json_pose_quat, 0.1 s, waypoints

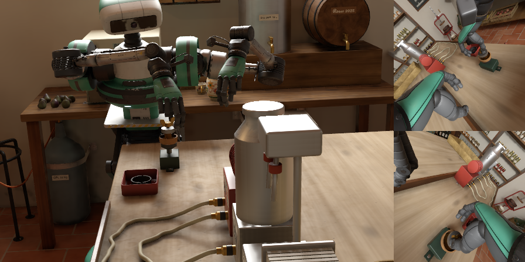R 554 190 146, -1 0 -100, 91 41 -1, 50, tips 15 13 124, 24 78 126, 6 78 125, -10 40 65, -22 39 59. L 454 350 184, 0 -1 -100, -94 35 0, 44, tips 15 -17 124, 23 -76 126, 7 -77 125, -10 -40 66, -21 -39 59. Base. Camera 2283 372 640, -95 -6 -29, -6 100 -4
{"right": {"position": [0.554, 0.190, 0.146], "rotation": [0.007, -0.542, -0.840, 0.003], "gripper": 0.050, "thumb": [0.015, 0.013, 0.124], "index": [0.024, 0.078, 0.126], "middle": [0.006, 0.078, 0.125], "ring": [-0.010, 0.040, 0.065], "little": [-0.022, 0.039, 0.059]}, "left": {"position": [0.454, 0.350, 0.184], "rotation": [0.002, 0.571, -0.821, 0.002], "gripper": 0.044, "thumb": [0.015, -0.017, 0.124], "index": [0.023, -0.076, 0.126], "middle": [0.007, -0.077, 0.125], "ring": [-0.010, -0.040, 0.066], "little": [-0.021, -0.039, 0.059]}, "base": [0.000, 0.000, 0.000]}

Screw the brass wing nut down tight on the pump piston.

{"right": {"position": [0.585, 0.197, 0.145], "rotation": [0.008, -0.541, -0.841, 0.001], "gripper": 0.048, "thumb": [0.015, 0.015, 0.124], "index": [0.024, 0.079, 0.126], "ring": [-0.010, 0.040, 0.066], "little": [-0.021, 0.039, 0.059]}, "left": {"position": [0.455, 0.349, 0.184], "rotation": [0.001, 0.570, -0.822, 0.000], "index": [0.024, -0.076, 0.125], "ring": [-0.010, -0.041, 0.065], "little": [-0.021, -0.040, 0.058]}}
